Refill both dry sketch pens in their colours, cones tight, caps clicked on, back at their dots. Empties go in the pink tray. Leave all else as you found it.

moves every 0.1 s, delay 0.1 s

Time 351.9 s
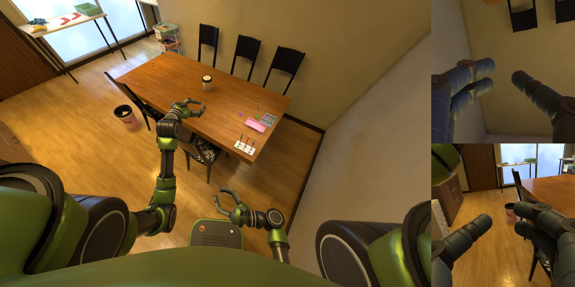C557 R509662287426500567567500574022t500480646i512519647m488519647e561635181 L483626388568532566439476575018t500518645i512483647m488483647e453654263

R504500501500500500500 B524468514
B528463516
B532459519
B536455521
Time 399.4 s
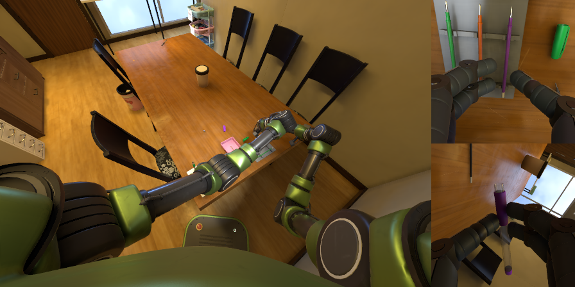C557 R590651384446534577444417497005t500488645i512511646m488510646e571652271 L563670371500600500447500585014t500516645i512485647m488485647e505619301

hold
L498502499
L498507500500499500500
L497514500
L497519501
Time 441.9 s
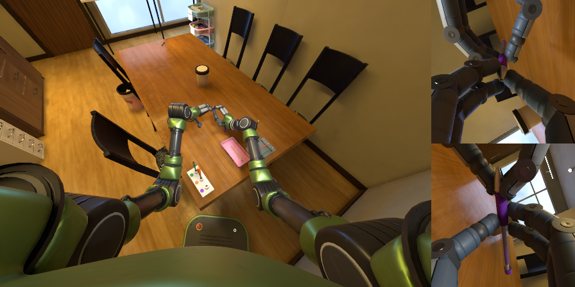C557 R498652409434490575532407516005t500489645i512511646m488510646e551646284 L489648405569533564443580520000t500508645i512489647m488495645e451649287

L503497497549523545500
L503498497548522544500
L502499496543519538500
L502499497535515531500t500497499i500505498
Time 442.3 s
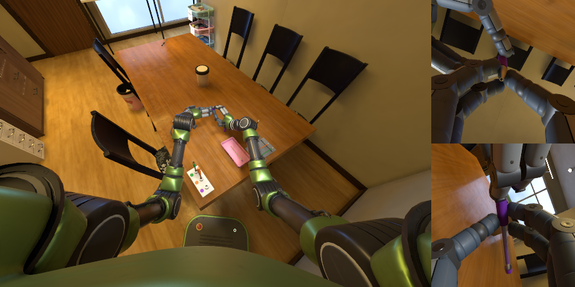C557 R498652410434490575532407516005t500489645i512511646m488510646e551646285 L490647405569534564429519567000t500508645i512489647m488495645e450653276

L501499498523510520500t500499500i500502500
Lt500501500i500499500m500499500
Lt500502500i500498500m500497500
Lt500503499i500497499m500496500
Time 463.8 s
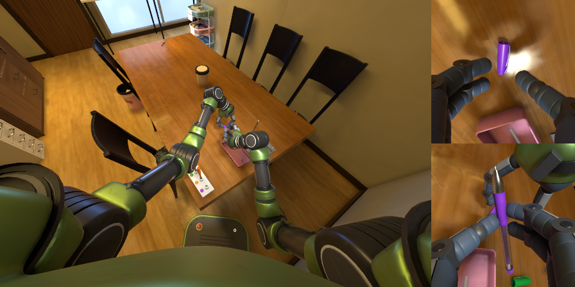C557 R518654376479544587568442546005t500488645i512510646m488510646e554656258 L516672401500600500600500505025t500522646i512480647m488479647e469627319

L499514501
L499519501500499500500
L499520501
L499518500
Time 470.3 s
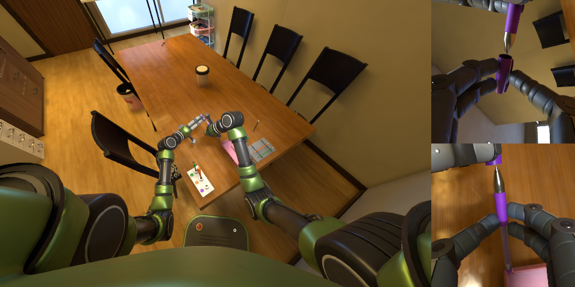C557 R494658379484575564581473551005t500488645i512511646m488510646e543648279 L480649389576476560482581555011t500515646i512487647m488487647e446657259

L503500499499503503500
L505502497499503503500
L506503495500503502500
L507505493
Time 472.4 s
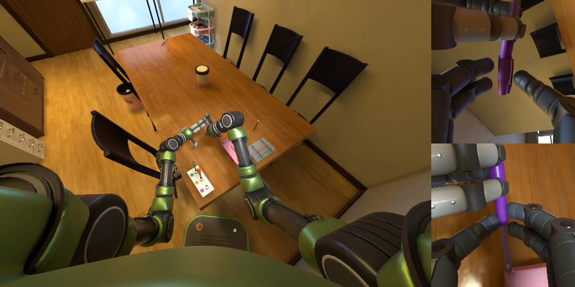C557 R494658379484575564581473551005t500488645i512511646m488510646e543648279 L484653386580480557482581555023t500521646i512481647m488481647e446657258

hold
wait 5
L497500497
L494501494
L488501489499500500500
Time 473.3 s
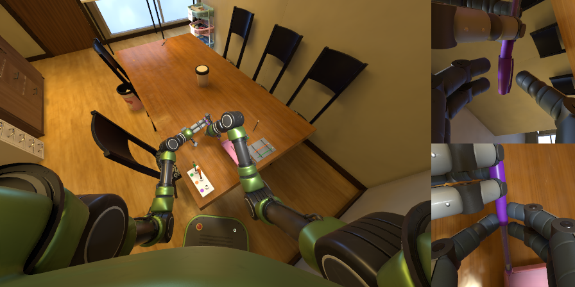C557 R494658379484575564581473551005t500488645i512511646m488510646e543648279 L484653386580480557482581555026t500522645i512479646m488479646e446657258

R501499500 L486498485497500499500
R506499500501498501500 L492488483492500497500
R515498501502496503500 L501475482485499495500
R530496499503491506500 L515461482477495493500t500496499i500503499m500502499
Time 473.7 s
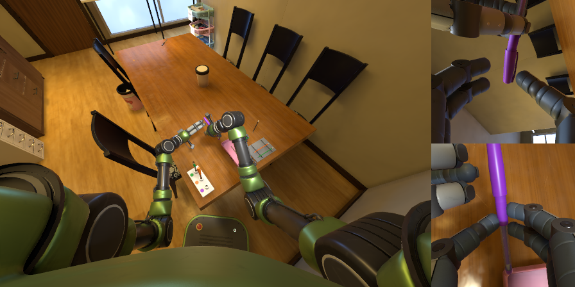C557 R495658379483575565581473552005t500488645i512511646m488510646e543648279 L480651381579481558483584551026t500522645i512479646m488479646e446657255

R543494494505487510500 L524451481470491492500t500499500i500502500m500501500
R552493483507482516500 L529447479466483491500t500497500m500502500
R553491470510479520500 L528447478465475491500t500500501m500501501
R544490455512479524500 L523451476469467491500t500498500i500501500m500501500
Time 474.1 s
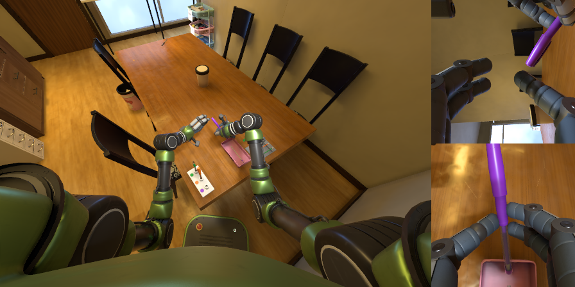C557 R508656377464568564575480563005t500488645i512511646m488510646e550650275 L488636375570496571488598518023t500520645i512480646m488480646e446657253

R531488444513481525500 L517454474474461491500t500500501m500501500
R515489436512485524500 L510460472481457490500t500501500
R502489432511489522500 L505464471487454488500t500499500
R490491430510493520500 L501469469494453486500t500500499
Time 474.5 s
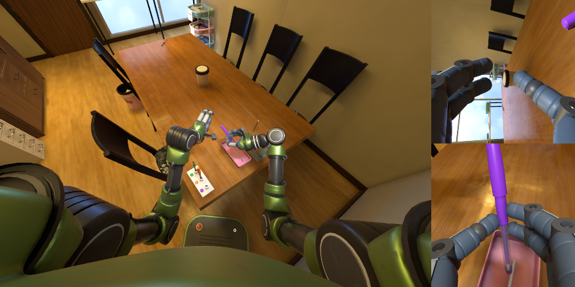C557 R518653362436544562565489575005t500489645i512511646m488510646e558656263 L494623371535515593498599485022t500520646i512481646m488481646e450657264

R481493430509496519500 L498472467500452485500i500499500m500499500
R475495431508498517500 L497477464505453483500i500501500m500501500
R470496433508500516500 L496480462508454481500t500501500i500499500m500499500
R467498435507501514500 L496485460512456479500t500497500i500502500m500502500
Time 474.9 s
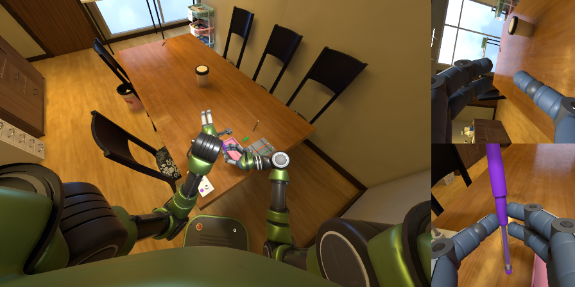C557 R511649336425523562563495578005t500489645i512511646m488510646e555657235 L491613357484514598523597490021t500520645i512481646m488481646e458655264

R465500437507502513500 L495488459514458477500t500499500m500501500
R464501441506503511500 L496493457517460475500t500498500m500502500
R465503446505503510500 L496497457518462473500
R469505455503502508500 L498502456520463472500t500498500i500501500m500502500
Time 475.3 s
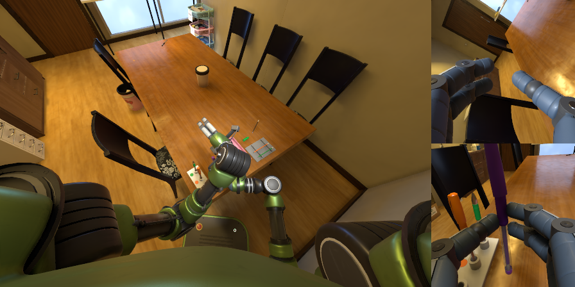C556 R499646314425507565565498576005t500489645i512511646m488510646e557648208 L488607342442509581545587522019t500518645i512482646m488482646e464651262

R474508464502502506500 L498507456521465471500t500501500i500499500m500499500
R481511475 L499511456522467470500t500498500i500502500m500502500
R486514484501501502500 L500515456523468468500t500501500i500501500m500500501
R492514492 L501519457523470467500
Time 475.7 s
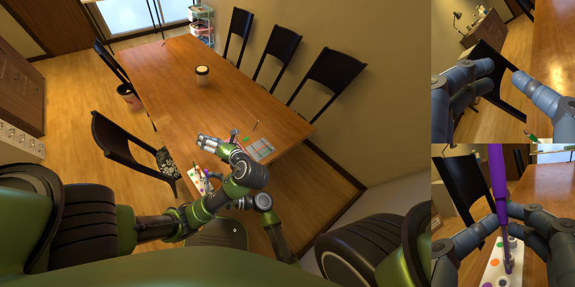C556 R490649303426500567567501574005t500488645i512511646m488510646e569642197 L487609327418516556553560560017t500517645i512483646m488483646e468651260

R496511496 L502522459523471467500t500501500m500499500
R499507499 L502525462522474468500m500501500
R499503499 L503526466521477470500
L502523473517482476500
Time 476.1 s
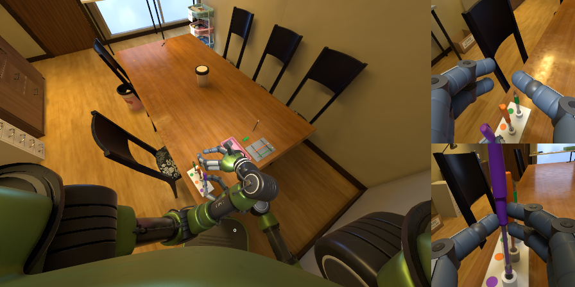C556 R489652302426500567567501574005t500489645i512511646m488510646e572642197 L488617313413536535544521587017t500518645i512484646m488483647e468651258

L502518481512487483500
L501511489507492490500
hold
hold
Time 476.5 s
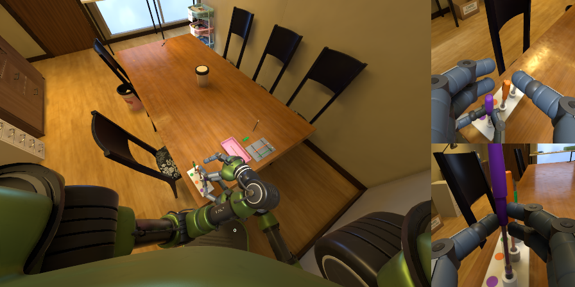C556 R489652302426500567567501574005t500489645i512511646m488510646e572642197 L489623306417548528533500595017t500518645i512484646m488484647e466652256

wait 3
R499500500
R498501500 L498500500
hold
hold
L499500500
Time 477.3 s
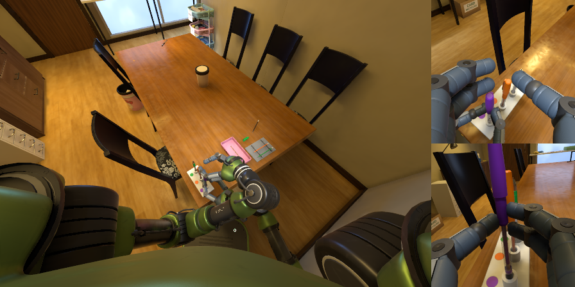C556 R489653302426500567567501574005t500489645i512511646m488510646e572642197 L489623306417548528532500595017t500518645i512484646m488484647e466652255

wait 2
R500500500501500500500 L500501500
R500502500 L500503500
R499504500 L500507500
R499506499501499499500 L499511500
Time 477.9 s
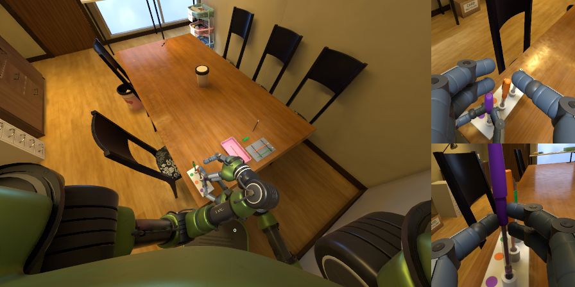C556 R489653302426499567567501574005t500489645i512511646m488510646e572642197 L489624307417548528532500595017t500518645i512484646m488484647e466652255

R499508499 L499515499
R499509500 L499517499
R499510500 L500518499
R499510500 L500518500
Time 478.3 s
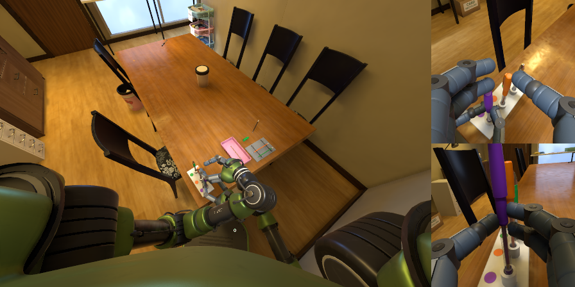C556 R489656302426499567567500574005t500489645i512511646m488510646e571642198 L489629307417548528532500595017t500518645i512484646m488484647e463652255

R500510499 L500514500
R500509499 L499510500
R500506499
R499504500
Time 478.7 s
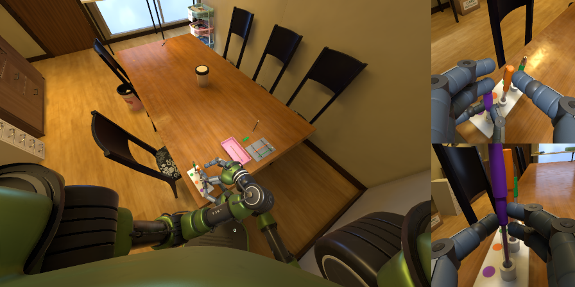C556 R489659302425499567567500575005t500488645i512511646m488510646e571642198 L489633307417548528532500595017t500518645i512484646m488484647e460653254

R499502500
hold
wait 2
L500501499500501500500
L500503499501502501500
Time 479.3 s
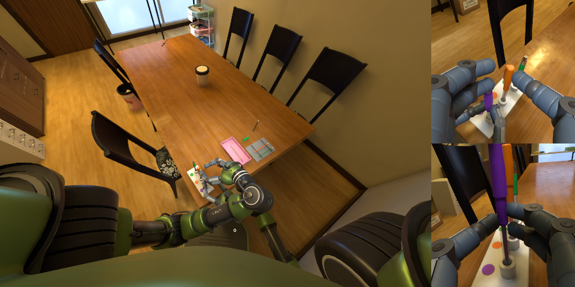C556 R489660302426499567567500574005t500489645i512511646m488510646e571643199 L489634307417548528532500595017t500518645i512484646m488484647e460653254

L499505499501503502500
L499507500501504502500
L499508500
L499509499500502501500
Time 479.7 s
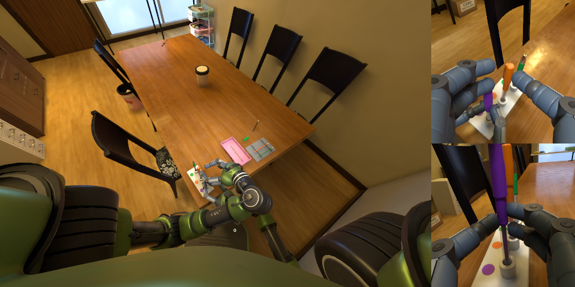C556 R489660302426499567567500574005t500489645i512511646m488510646e571643199 L489635307417547531535500594017t500518645i512484646m488484647e458653253

L499509499
L499510499m500499500
L499512500
L499513501m500496501
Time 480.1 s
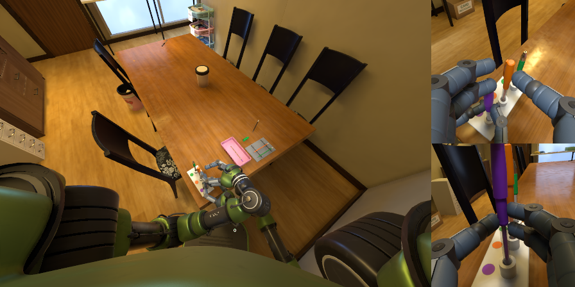C556 R489660302426499567567500574005t500489645i512511646m488510646e571643199 L489637307417545532536500593016t500518645i512484646m488487645e456653253

L499514501m500494503
L498515501m500494503
R498500501500500500500t500514493i500486494m500485493 L498515502501500499500m500492505
R498500501 Lm500491506
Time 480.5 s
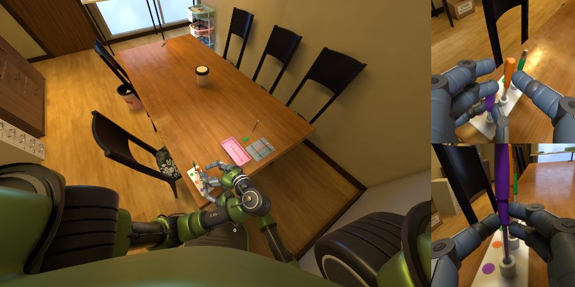C556 R489660302426499567567500574005t500490645i512512646m488511646e571643199 L489638307417545532537501593014t500518645i512484646m488489643e456654253

R499501502 L499501502500500500500t500501500i500498500m500487506
Lm500486507
Lm500485506
Lm500487505
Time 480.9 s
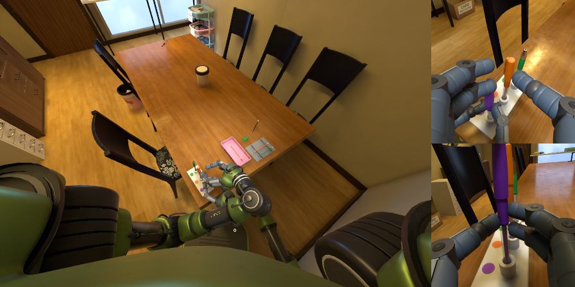C556 R489660302426499567567500574005t500489645i512511646m488510646e571643199 L490637307417546532537502593018t500518645i512483646m488485645e457654253

Ri500488496m500487495
Li500501500m500494502
L498502500t500498499m500503499
L498500500t500492497i500507498m500510496
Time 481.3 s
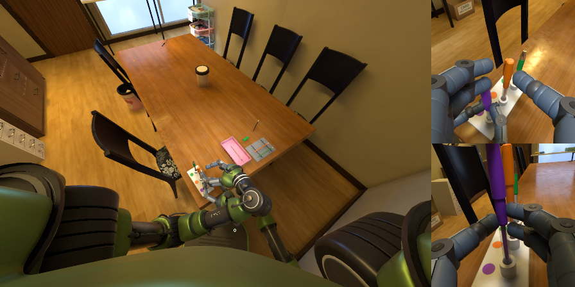C556 R489660302425499567567500575005t500488645i512510646m488510646e571643199 L490637307417545532537501593020t500519645i512482646m488481648e457653253

L498497500t500485494i500511496m500514495
L498493500t500484493i500513495m500514495
L498491500t500505503i500497502m500496502
L498492500
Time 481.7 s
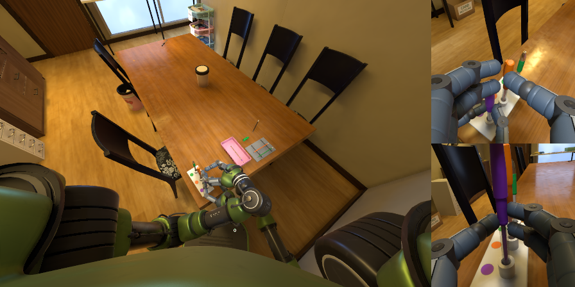C556 R489660302426499567567500574005t500489645i512511647m488510646e571643199 L489636307417545532537501593000t500506640i512491643m488493643e457653253

L499495500
Lm500495501
hold
hold
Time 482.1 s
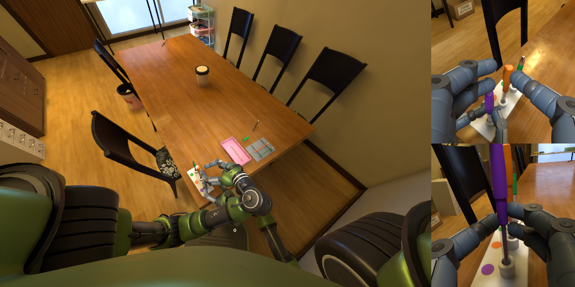C556 R489660302426499567567500574005t500489645i512511647m488510646e571643199 L489634307417545532537501593014t500516645i512485647m488485647e458653253

Rt500510496i500492496m500491496 L499496501499500501500
Rt500502499i500498499m500498499 L499493503498501502500
Rt500499500i500501500m500501500 L498488509494505507500
Rt500498500i500502500m500502500 L498486517490509513500
Rt500497500i500504500m500503500 L496485528484514521500
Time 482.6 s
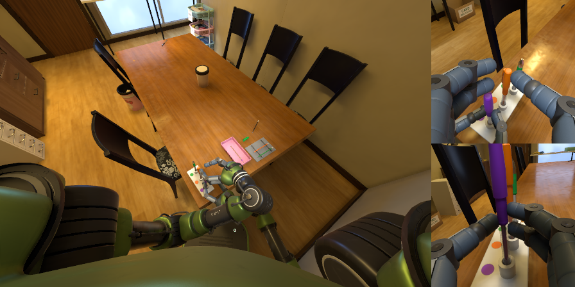C556 R489660302426499567567500574007t500487645i512512647m488511646e571643199 L489632308416544532538504592015t500517645i512484647m488484647e459653253

R500500499t500495500i500506500m500506500 L494486536480519527500
R503500496t500494500i500506500m500506500 L492486542477523530500
R506499493 L490486544476526532500
R513499487m500503500 L488486544476528532500
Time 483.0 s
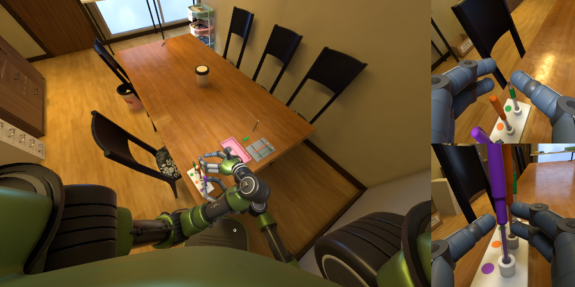C556 R489660302426499567567500574017t500482645i512517647m488516646e571642198 L487627319413528541549535580016t500517645i512484647m488484647e460653255

R518497483 L487486544477531531500
R519490482 L486486544479533530500
R517479486501501501500 L484485544480534530500t500501500
R511463495502502502500 L483485545482536529500
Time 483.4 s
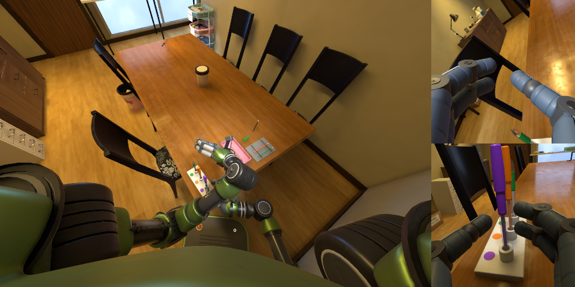C556 R495659297426499567567500574022t500480645i512519647m488519646e567639191 L483622334424513563551571547016t500517645i512484647m488484647e457653256

R506449505503504503500 L482484545484537528500
R502439516504506505500 L481484546486539527500
R499435523505507507500 L480483546488540527500
R498435530507509509500 L479483546490541526500
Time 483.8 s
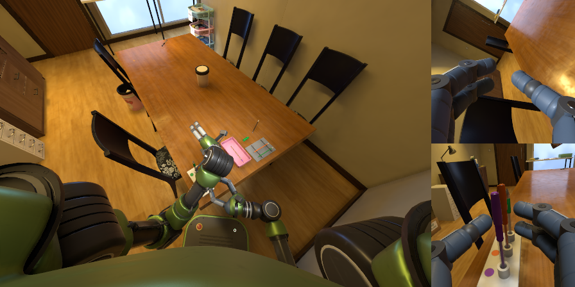C556 R498644298428496570570500572022t500480645i512519647m488519646e565637187 L478617350453508588537592512016t500517645i512484647m488484647e451654255

R498437535508510510500 L478483546492542525500
R497441540508512511500 L477483547495543524500
R497443544508514512500 L476483547497544524500
R496447549508516513500 L475483548500544523500
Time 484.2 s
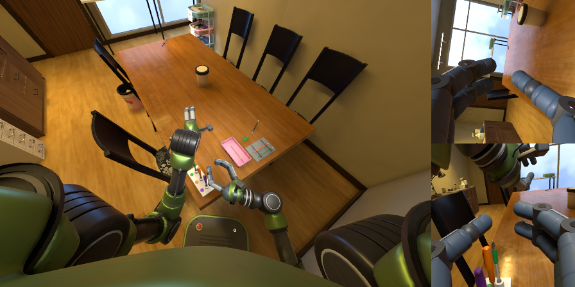C556 R497623309437483576577502564022t500480645i512519647m488519646e568641195 L472612366496510599509599490016t500518645i512484647m488484647e450653261

R495450552508518514500 L473482549502544523500i500499500
R495455556507521516500 L471482549505544523500
R494460559505524516500 L470481549507544522500
R492470562502529517500 L469481549510544522500
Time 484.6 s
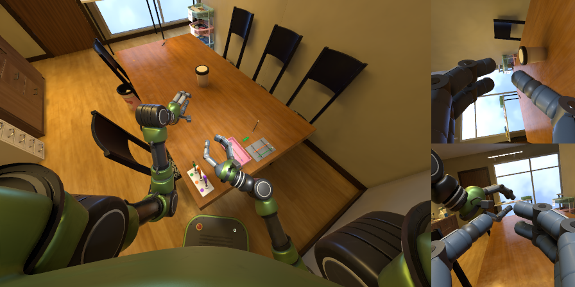C556 R496605326457467584587510548022t500480645i512519647m488519646e568649211 L464606383542515590478597494017t500518645i512484647m488484647e445649281

R489479563498534516500 L468481549513543522500
R485494558494539516500 L467481550516541522500
R480506549490543514500 L467480550518540522500
R473521532486544512500 L467480550520538523500
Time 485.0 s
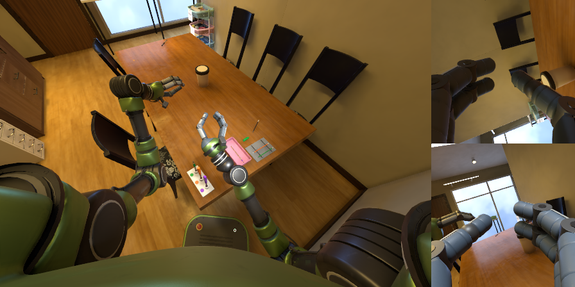C557 R495600349497463593595528514022t500480645i512519647m488519646e561657235 L456603401576520561458588524017t500518645i512484647m488484647e434639304

R466533514482544508500 L467480550523536523500
R461541493480540504500 L468480549525534524500
R459543476480536501500 L468480548527532524500m500499500
R460543462481531499500 L470481544526528524500
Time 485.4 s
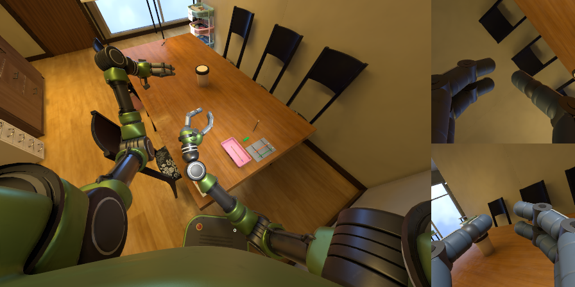C557 R486609357546481587585536463022t500480645i512519647m488519646e541655253 L445597417590531530457566562017t500518645i512484647m488484647e423619322

R462542455482527497500 L473484538525523522500
R465541450483523496500 L480488529520517518500
R468541448485520495500 L487492520514511513500
R471543448487517495500 L494495511508506508500
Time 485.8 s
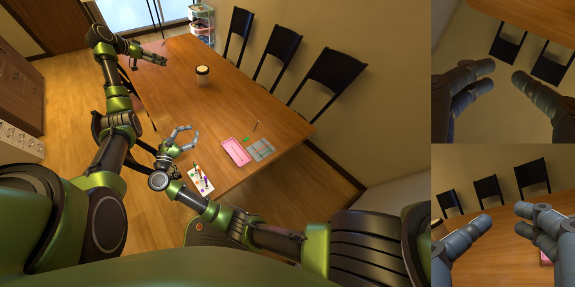C557 R474624343571496570569522431022t500480645i512519647m488519646e523649257 L435592430587547514467535588017t500518645i512484647m488483647e418597333

R475546450488514495500
R479550454490512495500
R484554459491510496500
R489556468494508497500
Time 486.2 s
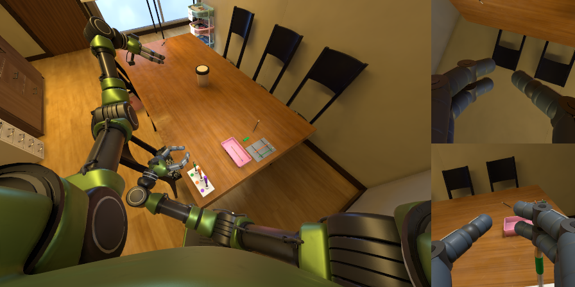C557 R465640327582499557556507418022t500480645i512519647m488519646e511644255 L433591433585552513470526592017t500518645i512484647m488483647e417592335

R493555476495506498500
R497545485497504499500
R499533491
R500518495499501500500
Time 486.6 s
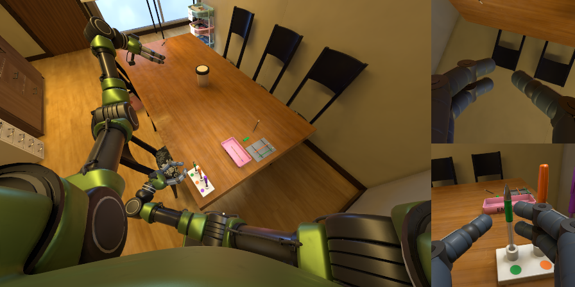C557 R461658318587499550550500413022t500480645i512519647m488519646e504640254 L433591433585552513470526592017t500518645i512484647m488483647e418592335

R501508498 L501499498
hold
hold
hold
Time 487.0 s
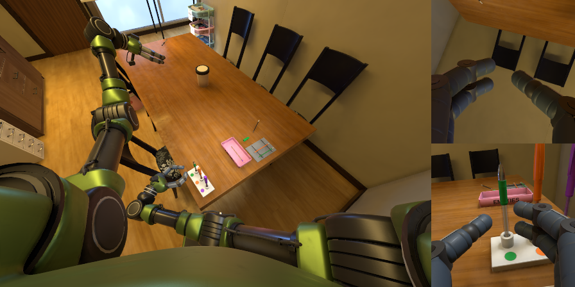C557 R461663317587499549549499413022t500480645i512519647m488519646e502638254 L433591433585552513470526592017t500518645i512484647m488483647e418592335

R501499499
hold
L502498498
R502499498 L503498498
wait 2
R502499499
